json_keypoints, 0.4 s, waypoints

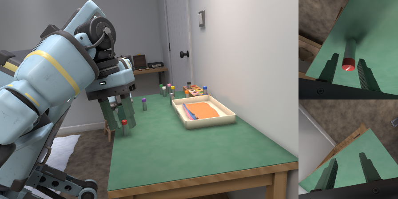R 398 -407 986, 14 -7 -99, -87 47 -16, 45. L 386 -75 854, 17 -44 -88, 93 36 0, 40. Base. Camera 433 -901 1178, 7 96 -27, 99 -11 -11
{"right": {"points": [381.2, -398.8, 1104.7, 426.2, -422.6, 991.4, 369.9, -392.1, 981.1]}, "left": {"points": [365.6, -21.9, 959.5, 414.3, -64.5, 854.2, 358.6, -85.9, 854.0]}, "base": [0.0, 0.0, 0.000]}

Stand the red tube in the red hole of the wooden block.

{"right": {"points": [381.1, -398.8, 1104.7, 426.1, -422.6, 991.4, 369.9, -392.1, 981.1]}, "left": {"points": [365.3, -20.9, 958.9, 412.2, -65.2, 854.0, 360.3, -85.2, 853.9]}, "base": [0.1, -0.1, 0.000]}
